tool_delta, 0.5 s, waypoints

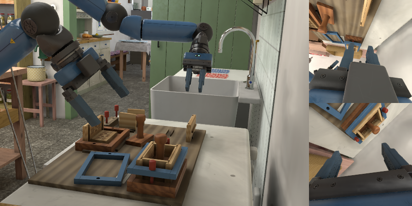R -94 189 762, 62 78 6, 51 -46 72, 94. L 138 215 1161, -16 76 -63, 97 0 -23, 31. Base. Camera 397, 1 23 97, 100 -4 0

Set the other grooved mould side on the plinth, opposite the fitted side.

R533463562 L554500563500500500500 B500500500
